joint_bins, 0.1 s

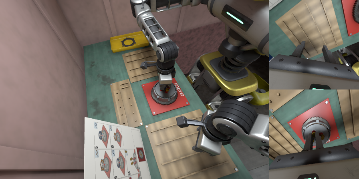R joints 85 15 -98 110 -98 83 -70, 331 3 91, 0 0 -100, -24 -97 0, 11. L joints 106 75 -115 134 -94 80 -164, 309 273 127, 0 0 -100, -67 -74 0, 60. Torso joints 468. Base. Camera 505 312 599, -7 -54 -84, -96 26 -9

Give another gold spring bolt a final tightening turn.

126 128 130 128 127 130 168 0 128 128 128 128 128 128 128 138 128 128 128 128
